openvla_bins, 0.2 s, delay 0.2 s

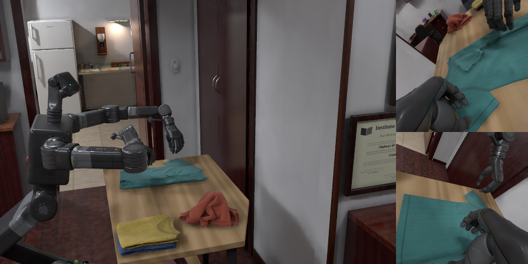R -279 167 2038, 3 96 29, 44 -27 86, 70, tips 15 6 125, 21 90 125, 4 91 125, -12 91 122, -28 95 107. L -138 100 2274, 3 96 29, -50 -24 83, 21, tips 14 -28 124, 21 -63 127, 3 -65 127, -12 -62 122, -28 -65 109. Base. Camera 834, -3 -95 -30

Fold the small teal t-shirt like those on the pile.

119 127 139 127 112 124 93 128 131 128 128 122 128 128 122 128 128 122 128 128 122 128 129 129 130 128 128 128 68 128 128 128 128 128 128 128 128 128 128 128 128 128 128 128 128 128 128
